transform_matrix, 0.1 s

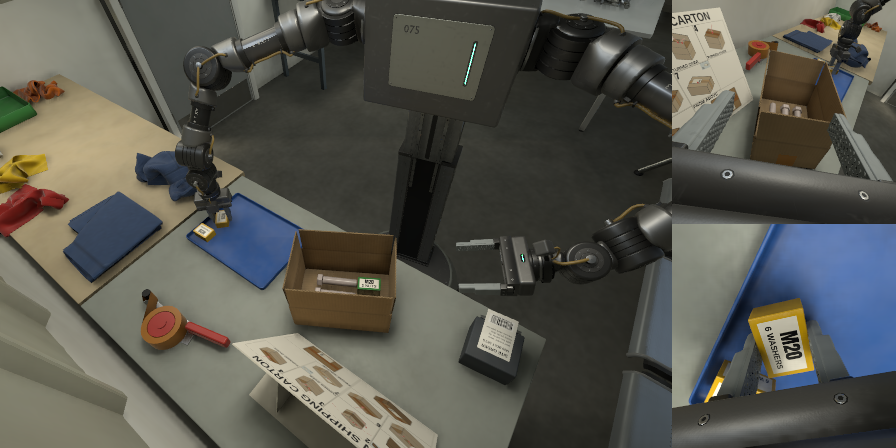R 409 -589 22, 0 1 -100, -54 84 1, 41. L 501 191 321, 25 -93 -26, -97 -26 0, 90. Base. Camera 945 132 941, -56 -29 -78, -41 91 -4
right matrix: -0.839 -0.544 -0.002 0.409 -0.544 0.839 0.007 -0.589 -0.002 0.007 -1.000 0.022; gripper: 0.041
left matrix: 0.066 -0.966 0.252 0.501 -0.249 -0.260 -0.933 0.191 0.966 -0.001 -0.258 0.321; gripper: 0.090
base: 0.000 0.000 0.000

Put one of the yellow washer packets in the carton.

right matrix: -0.839 -0.544 -0.001 0.409 -0.544 0.839 0.006 -0.589 -0.002 0.005 -1.000 0.038; gripper: 0.031
